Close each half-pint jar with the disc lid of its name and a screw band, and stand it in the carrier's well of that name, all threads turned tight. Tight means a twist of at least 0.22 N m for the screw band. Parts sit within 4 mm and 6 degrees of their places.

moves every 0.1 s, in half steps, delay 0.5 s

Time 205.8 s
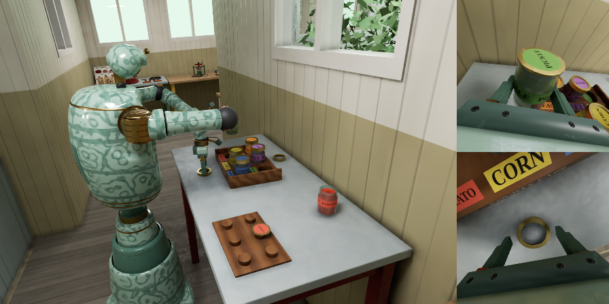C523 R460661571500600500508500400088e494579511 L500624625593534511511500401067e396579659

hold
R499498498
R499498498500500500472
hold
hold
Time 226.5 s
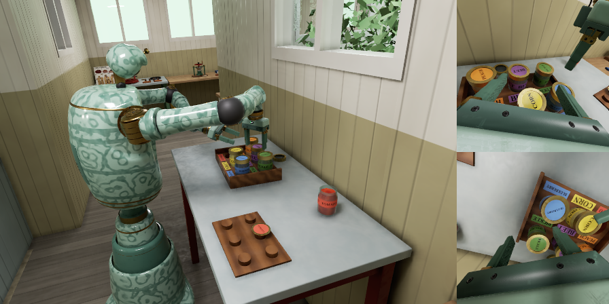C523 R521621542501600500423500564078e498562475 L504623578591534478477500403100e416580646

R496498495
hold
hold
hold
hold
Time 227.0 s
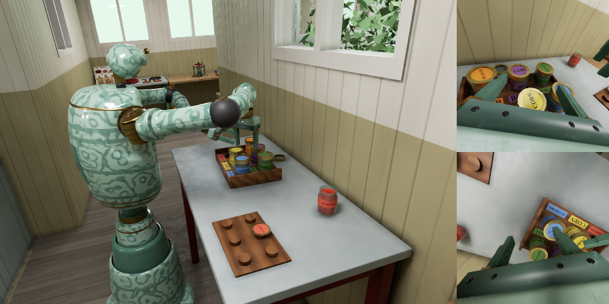C523 R512617531501600500419500558078e495559460 L504623578591534478477500403100e416580646

hold
R500500500
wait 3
B500499498
B502496490
B504492478
B506487465
B508482453
B509478443
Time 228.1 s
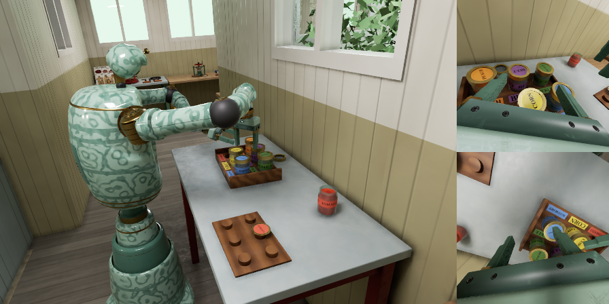C523 R512617531500600500419500558078e495559459 L504623578591534478477500403100e416580646

B510475435
B511473428
B512472424
B512471422
B512470421
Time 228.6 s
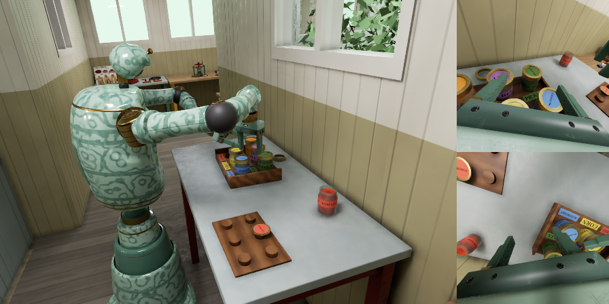C523 R516617515500600500425500566078e492559445 L513623562589534469468500405100e432580638

B512470423
B511472427
B510475434
B509478442
B508482452
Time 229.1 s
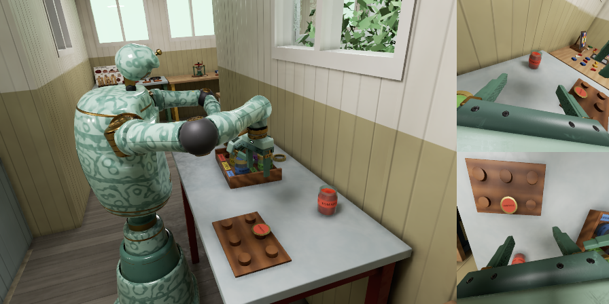C523 R519617469500600500445500583078e478559408 L528623516578534447444500417100e470580610

B506486462
B504491474
B502495487
hold
hold
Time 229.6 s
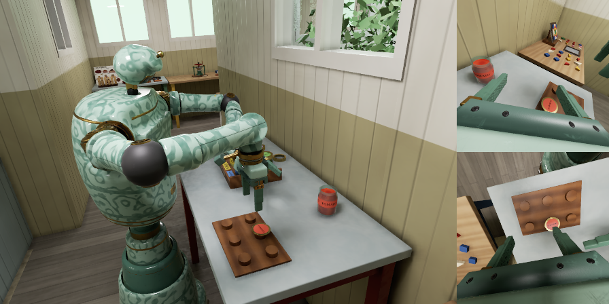C523 R510617424500600500468500595078e455559376 L531623467562534429425500434100e499580574

hold
hold
R500504506500496500500 L511502506500496500500
R504510516500490500500 L529506514500492500500
R509518529500480500500 L557510529500486500500
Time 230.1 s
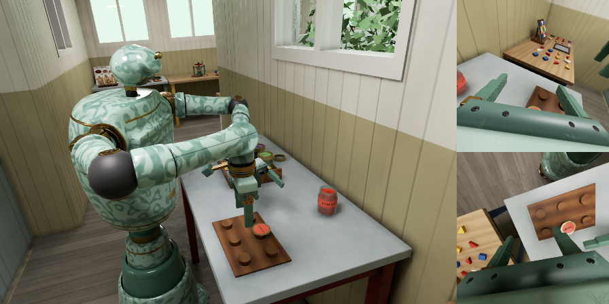C523 R505617411500600500476500597078e446559368 L529623452556534424420500441100e506580561

R516526539500474500500 L580516539500482500500
R519532546500468500500 L594518546500478500500
R520534550500464500500 L599520548500476500500
R518534551500464500500 L602520549502474499500
R518536551500464500500 L603522551502474499500
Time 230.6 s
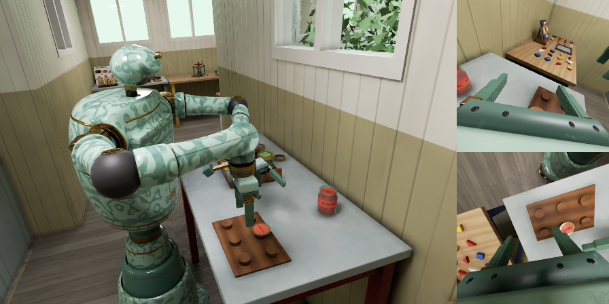C523 R506618413500600500472500596078e447559369 L532624454558534426421500438100e506581562

R518536551501464497500 L601522552500474500500
R518536551501464497500 L598522551500474500500
R518536549500464500500 L586524543499476498500
R518538549500464500500 L573524535499478498500
R519538546502464499500 L547524524500484500500
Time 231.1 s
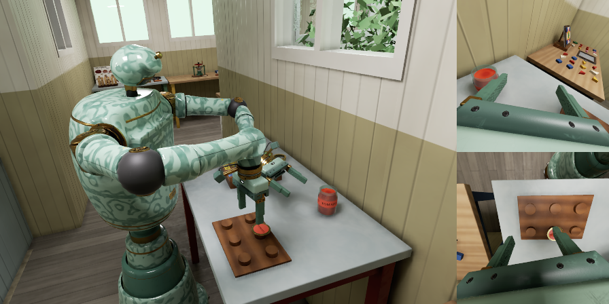C523 R510626425500600500446500584078e457562376 L557629465571535439435500424100e505583565

R518538544502464499500 L522518512500490500500e501506482
R515538542499464498500 L507510506e502502488
R513542538499466498500 L503504501502498499500e500502494
R509540529500470500500 L500500500
R505538517500474500500
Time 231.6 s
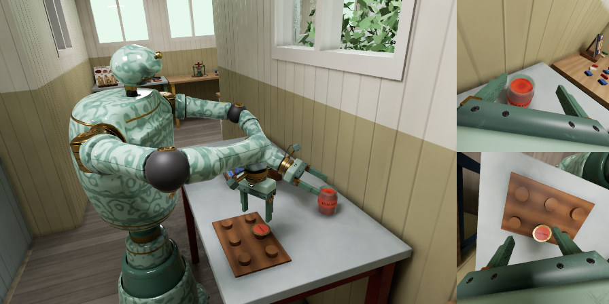C523 R515636438500600500421500561078e467567385 L581636478583534456453500412100e505588561

R504530509501484497500
R499522503
R500512500
R500504500500500500500
hold
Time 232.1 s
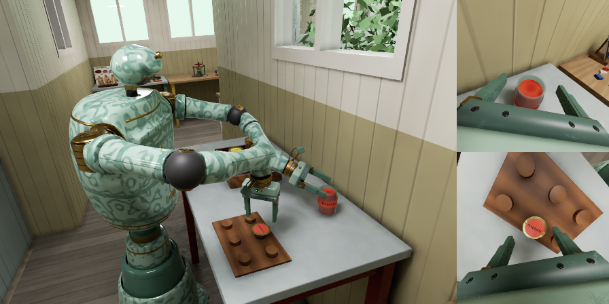C523 R519647448499600500406500534078e473572395 L584638480585534460457500410100e505590558

hold
hold
R497504499 L502508499
R496508500 L506520498
R496516502 L509538494498500501500
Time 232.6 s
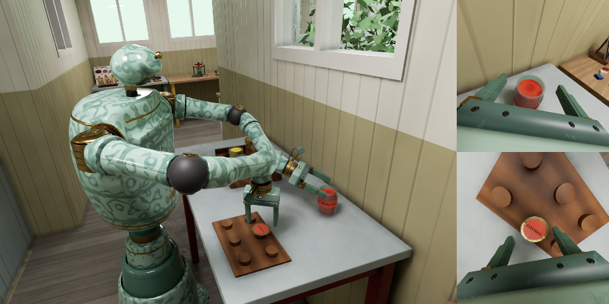C523 R520652449500600500404500527078e474575396 L584638480585534460457500410100e505590558

R494522502 L511552495
R494526502 L507560497500502500500
R496522502 L504552498
R498514501 L502536499
R497506499 L500520500
R499504498 L500508500
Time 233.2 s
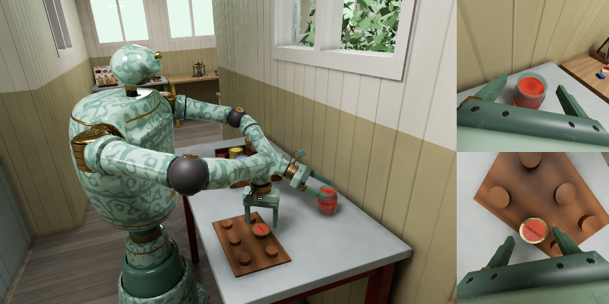C523 R519654450500600500404500527078e474577396 L586643479585534460457500410100e504593556

L498504501
hold
hold
R498500501500500500477 L500498500500500500460
L500498500500500500460
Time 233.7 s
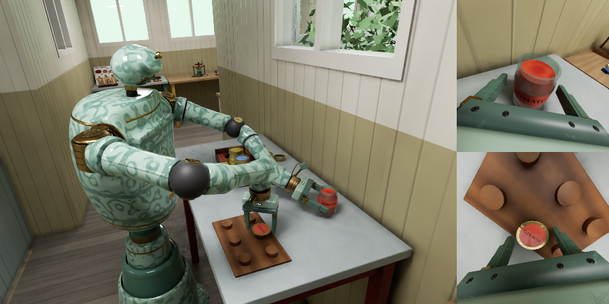C523 R519659450500600500404500527078e474580397 L587655479585534459456500410100e502601551

L500500500499500498460
L498500501499500498484
L498500501500500500500
R500500500500500500491
hold
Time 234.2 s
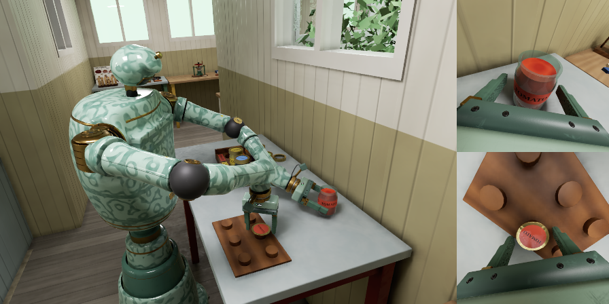C523 R519660450500600500404500527063e474580397 L587655479585534459457500410100e502602551

hold
hold
hold
R498486501 L498488501
R498468501500498500500 L495474498
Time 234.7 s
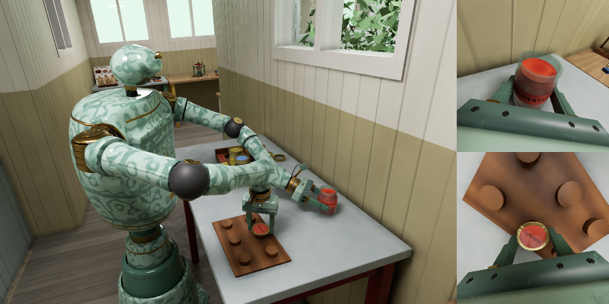C523 R519660450500600500404500527062e474580397 L587655479585534459457500410066e501602551

R501442502500486500500 L482464492499504498500
R499422503500474500500 L461464484499510498500
R499408503500466500500 L435458473500516500500
R499404503501464502500 L414452464500520500500e509464537
R502404504501462502500 L401446458497524499500e507464534
R502404506500462500500 L398446457497524499500
R505404507500462500500 L398446457500524500500
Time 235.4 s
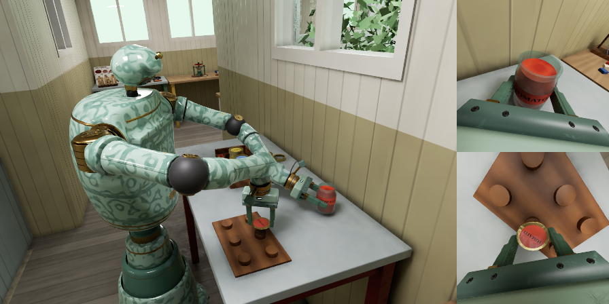C523 R519652450500600500402500520062e474576396 L584651477584534457455500411066e502599553

R508406510500462500500 L398448455500526500500
R512406513500462500500 L396446456499526498500
R516410517500462500500 L399448459499524498500
R521418520500464500500 L406452460500522500500
R521434520500464500500 L418456464498520501500
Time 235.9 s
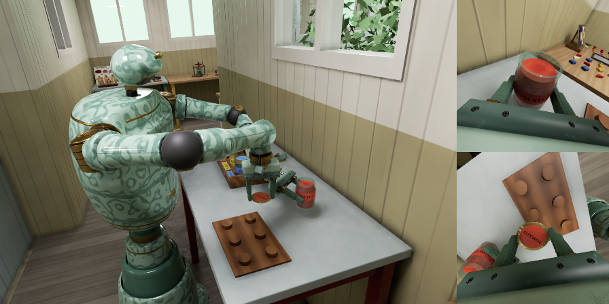C523 R520627451500600500401500487062e472560396 L561639468574534442439500421066e504591562

R517468515499466498500 L442468474498514501500
R510498509499474498500 L464480486499508498500
R503516503500486500500 L482490492499506498500
R501520502500494500500 L492494497
R498516501
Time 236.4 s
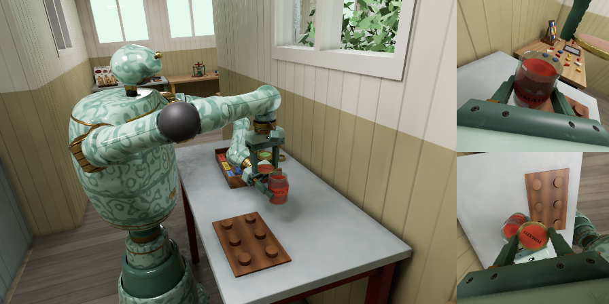C523 R524604454499600500411499454062e472546402 L536627457560535428424500436066e505584564

R498508501
hold
hold
hold
R498508501
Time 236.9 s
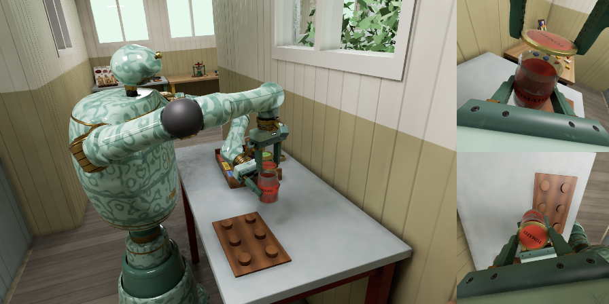C523 R526605456500600500420500440062e473545406 L529624454556534425420500440066e506582563

R496518502498500501500
R496522502
R498518501
R500512500
R499506498
R498502501
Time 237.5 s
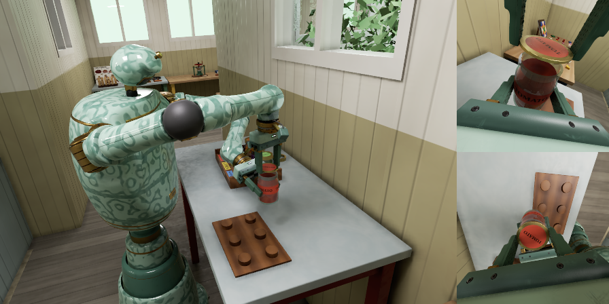C523 R526606456500600499420500440062e473546406 L529624454556534425420500440066e506582563

R498502501500500500526
hold
hold
hold
hold
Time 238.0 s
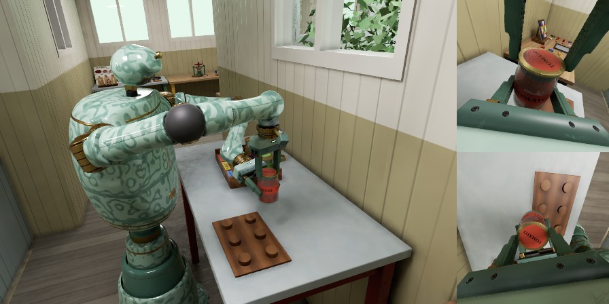C523 R526610456500600499420499440062e474549406 L529624454556534425420500440066e506582563

hold
R498484501
R496470502
R496464502
R496468502
R496480502
R498492501
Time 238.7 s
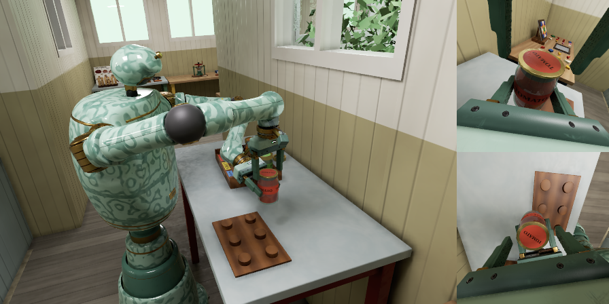C523 R526610456499600499420499440088e474549406 L529624454556534425420500440066e506582563

hold
hold
B500501502
B500502508
L498496501 B501505516
